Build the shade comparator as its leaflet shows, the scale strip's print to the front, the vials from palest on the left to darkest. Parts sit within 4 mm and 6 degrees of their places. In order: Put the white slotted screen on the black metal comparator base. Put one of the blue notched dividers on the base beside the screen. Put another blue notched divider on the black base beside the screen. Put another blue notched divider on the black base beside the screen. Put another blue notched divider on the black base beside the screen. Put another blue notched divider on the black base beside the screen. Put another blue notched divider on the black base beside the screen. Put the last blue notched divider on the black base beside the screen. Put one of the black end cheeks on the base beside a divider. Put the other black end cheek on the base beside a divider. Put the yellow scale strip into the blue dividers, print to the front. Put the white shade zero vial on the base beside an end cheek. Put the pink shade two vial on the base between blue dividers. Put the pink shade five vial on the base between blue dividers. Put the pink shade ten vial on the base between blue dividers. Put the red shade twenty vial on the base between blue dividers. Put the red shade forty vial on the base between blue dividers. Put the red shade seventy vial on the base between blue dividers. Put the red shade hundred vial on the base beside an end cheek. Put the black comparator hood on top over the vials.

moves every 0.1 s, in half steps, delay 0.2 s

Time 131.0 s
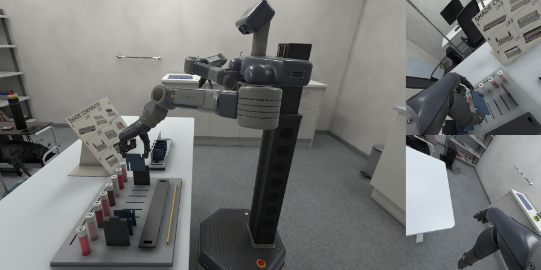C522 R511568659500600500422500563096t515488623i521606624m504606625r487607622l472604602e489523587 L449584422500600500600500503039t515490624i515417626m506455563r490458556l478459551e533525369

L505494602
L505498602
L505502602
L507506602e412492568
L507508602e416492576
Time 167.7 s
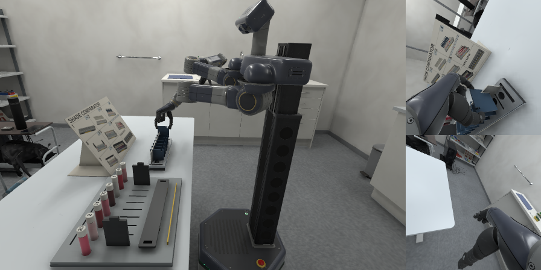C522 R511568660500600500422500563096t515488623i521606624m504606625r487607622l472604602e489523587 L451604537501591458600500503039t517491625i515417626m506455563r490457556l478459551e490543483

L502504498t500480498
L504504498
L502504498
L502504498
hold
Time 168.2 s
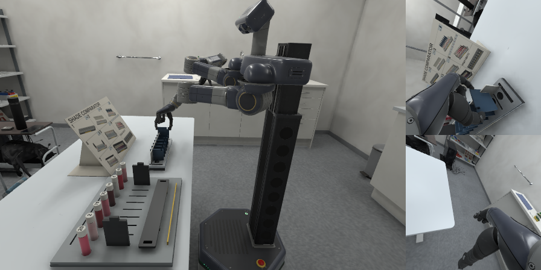C522 R511568660500600500422500563096t515488623i521606624m504606625r487607622l472604602e489523587 L452606537501591458600500503039t517490625i515417626m506455563r490457556l478459551e490544483

hold
hold
L502502496t499480498
L502506496
L502508498
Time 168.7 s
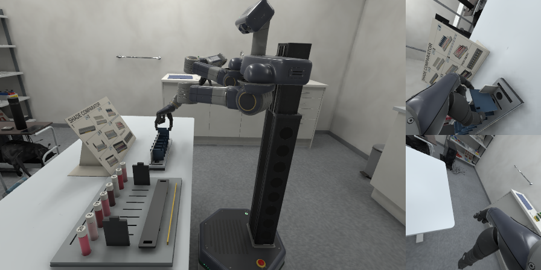C522 R511568660500600500422500563096t515488623i521606624m504606625r487607622l472604602e489523587 L452607537501591458600500503039t517490625i515417626m506455563r490457556l478459551e490544483

L502510498
L502510498
L500508496e504500508
L502508496
L502506498500500500500
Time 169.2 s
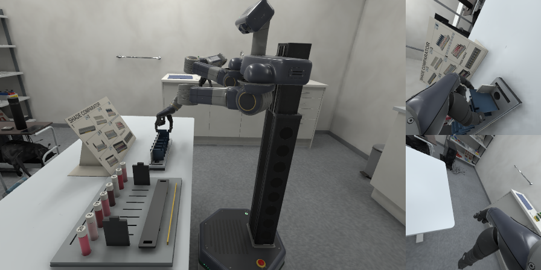C522 R511568660500600500422500563096t515488623i521606624m504606625r487607622l472604602e489522587 L451610537501591458600500503039t515490625i515417626m506455563r490457556l478459551e491545483

L502504498
L502504498
L502504498
L502504498
L504506498
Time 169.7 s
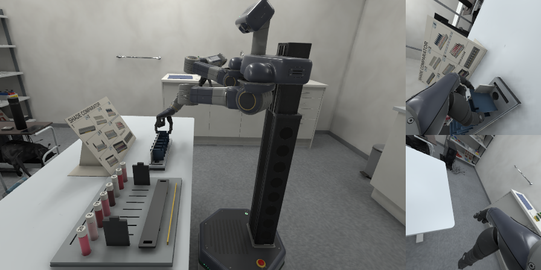C522 R511568660500600500422500563096t515488623i521606624m504606625r487607622l472604602e489522587 L451612537501591458600500503039t515490625i515417626m506455563r490457556l478459551e491546484

L502508498
L502508498
L502504498
L502502498
hold
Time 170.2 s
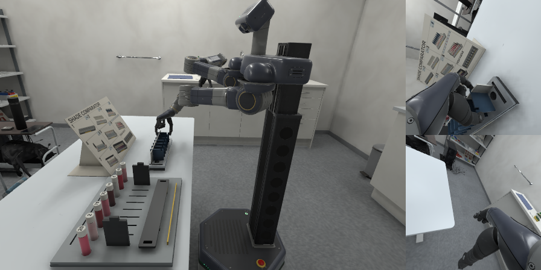C522 R511568660500600500422500563096t515488623i521606624m504606625r487607622l472604602e489522587 L451614537501591458600500503039t515490625i515417626m506455563r490457556l478459551e492547484

hold
Lt501485499i501515499
Lt500495500i500505500
Lt500501500i500499500
Lt500502500i500498500
Lt500503500i500497500
Lt500504500i500496500
Lt500507500i500493500m500501505r500502503l500500503
Lt500505500m500502507r500503504l500501503
Lm500501509r500502507l501502506
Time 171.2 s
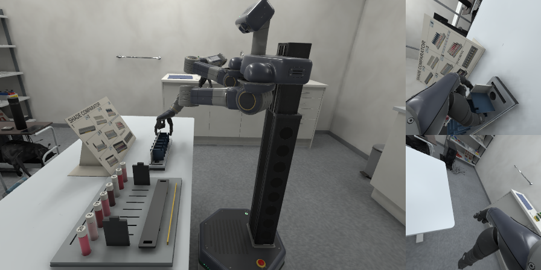C522 R511568660500600500422500563096t515488623i521606624m504606625r487607622l472604602e489522587 L451614537501591458600500503046t515495625i515412626m506455563r490457556l478459551e492547484

Lm500500506
Lm500499504r500500504l500500503
Lr500500502l500500502
L502496498r500500502
L502482498m500500501
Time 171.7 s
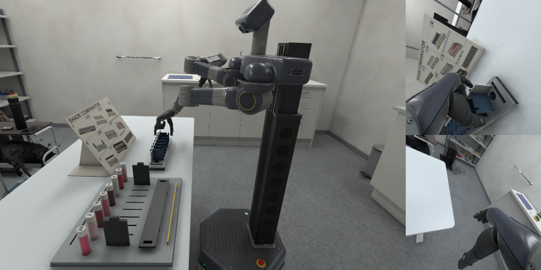C522 R511568660500600500422500563096t515488623i521606624m504606625r487607622l472604602e489522587 L451614537501591458600500503052t515499625i515407626m506456573r490460564l478460558e492547484

L502468496l500500501
L502460486
L501460472502500500500
L497466450506500500500e463472445
L498474428510500500500
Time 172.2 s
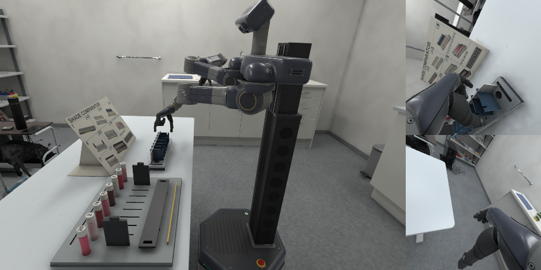C522 R511568660500600500422500563096t515488623i521606624m504606625r487607622l472604602e489522587 L451606535501591458600500503052t515499625i515407626m506456574r490460566l478461559e488543480

L496478410512500500500
L497480398512500498500e461486385
L497480394512498498500e471482379
L497482392512498500500e485484378
L495482392512500500500e497484378
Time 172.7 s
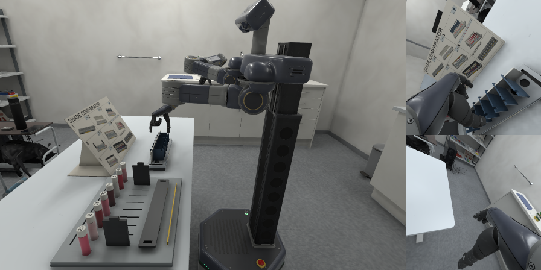C522 R511568659500600500422500563096t515488623i521606624m504606625r487607622l472604602e489522587 L450601510501595469600500503052t515499625i515407626m506456574r490460566l478461559e477538449

L497486392512500498500e509488374
L497486392512500498500e521490373
L495486392512500498500e533496377
L495490392512500500500e547496375
L495492392512500500500e559498382
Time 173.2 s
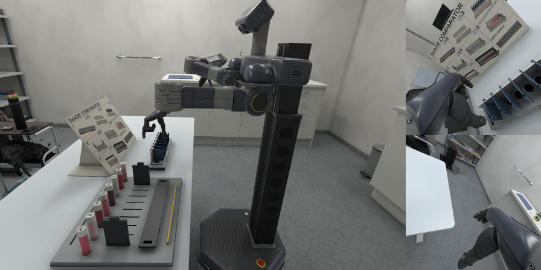C522 R511568660500600500422500563096t515488623i521606624m504606625r487607622l472604602e489522587 L449597481500598481600500503052t515499625i515407626m506456574r490460566l478461560e482534413

L497494392512500500500e573502384
L497496392514500500500e585504394
L495500394512500500500e593508402
L495504398512500500500e592510422
L496510412512500500500e586514438
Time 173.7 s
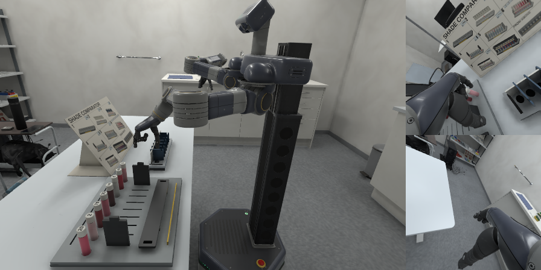C522 R511568660500600500422500563096t515488623i521606624m504606625r487607622l472604602e489523587 L447596452500600493600501502052t515499625i515407626m506456574r490460566l478461559e503535383

L498514430508500500500
L499518454504500500500
L501518476
L502512490502500500500
hold
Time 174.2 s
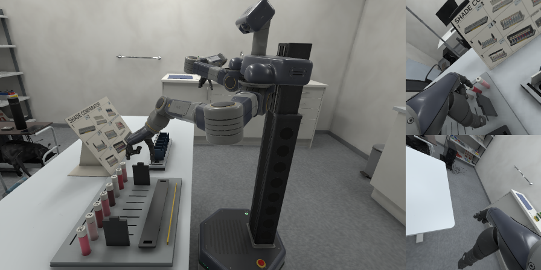C522 R511568659500600500422500563096t515488623i521606624m504606625r487607622l472604602e489523587 L447600436500600500600500502052t515499625i515407626m506456574r490460566l478461559e519539372

hold
hold
hold
L500516500
L500534500
L502536500
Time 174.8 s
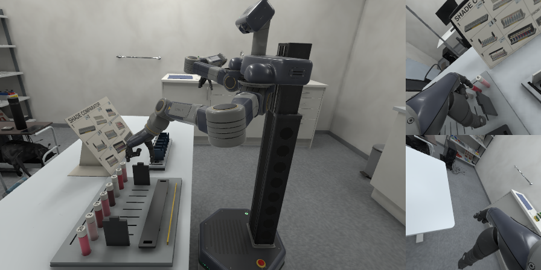C522 R511568660500600500422500563096t515488623i521606624m504606625r487607622l472604602e489523587 L446602435500600500600500502052t515499625i515407626m506456574r490460566l478461560e520540372

L502528500500498500500e496512502
L502516498
hold
hold
L502498500
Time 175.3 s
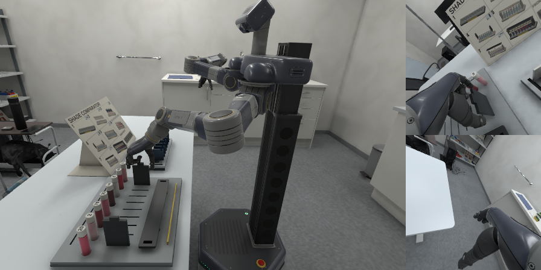C522 R511568660500600500422500563096t515488623i521606624m504606625r487607622l472604602e489522587 L446608435500600500600500503052t515499625i515407626m506456574r490460566l478461560e519544373

Lt500497500i500503500
Lt500489500i500511500
Lt500489500
L500498498t500494500i500504500
Li500502500m500500499
Lt501490500i501510500m500500497r500500497l501500498
Lt501483499i502517499
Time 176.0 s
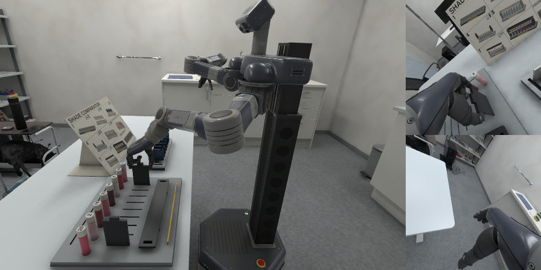C522 R511568660500600500422500563096t515488623i521606624m504606625r487607622l472604602e489522587 L446608435500600500600500503041t515491625i515415626m506456574r490460566l478461560e519544373

Lm500500497r500500497l501499497
Lt501481498i501518498m500500497r500500497
L502496500i501519498m500500497l500500498
L502484500m500500497r500500497l500500498
L502472500m500500497r500500497l500500498
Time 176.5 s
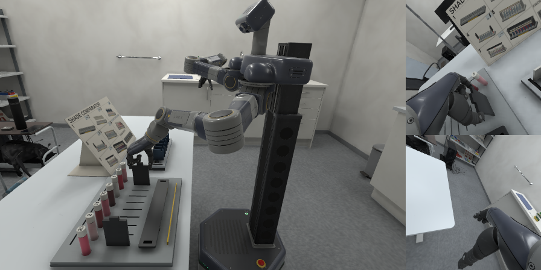C522 R511568659500600500422500563096t515488623i521606624m504606625r487607622l472604602e489522587 L446608435500600500600500503038t515490625i515417626m506456569r490460561l479460556e519543373

L504460510
L505452524500500498500m500500497r500499497l500499498
Re498502498 L507448546502500496500e463466521
L510446564502500494500e449466531
L512444576502500494500m500499498r499499499l500499498e441468540
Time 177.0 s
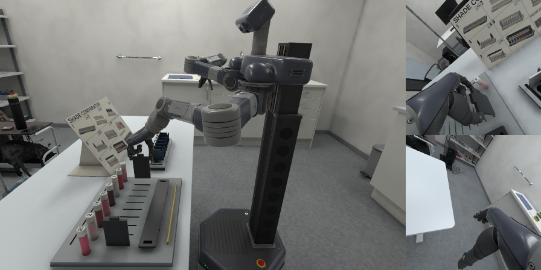C522 R511568659500600500422500563096t515488623i521606624m504606625r487607622l472604602e489523587 L447597441501600501600499503038t515490625i515417626m506456565r490459557l478459553e515537375

L512446580502500492500e439468546
L512454580502500492500e441470550
L512464576502500494500r500499499
L510484564502500496500
L509504548502500496500
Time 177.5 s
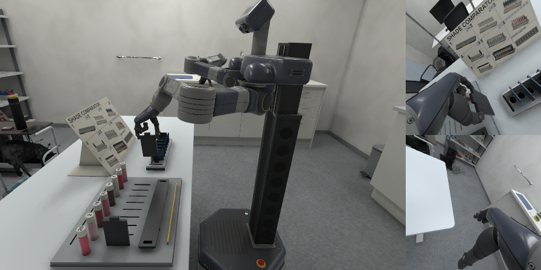C522 R511568660500600500422500563096t515488623i521606624m504606625r487607622l472604602e489523587 L450584463508600502600492503039t515490625i515417626m506455563r490458556l478458551e499529388

L507516528
L504520512
L504512504
hold
hold
